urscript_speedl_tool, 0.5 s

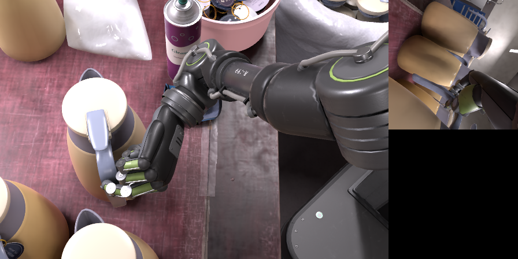R -104 646 215, -92 31 -23, 22 -7 -97, 7, tips 16 37 113, 25 62 113, 6 58 113, -12 48 56, -25 45 51. Camera 845, 2 91 42, 100 -2 0

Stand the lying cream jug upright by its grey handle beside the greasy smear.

speedl(in_tool([0.009, 0.004, 0.001, 0.00, 0.00, 0.00]), a=5)
rq_move(166)
set_thumb([0.002, -0.029, -0.001])
set_index([0.000, 0.030, 0.001])
set_middle([0.000, 0.030, 0.001])
set_ring([0.000, -0.002, 0.005])
set_little([0.000, -0.002, 0.004])
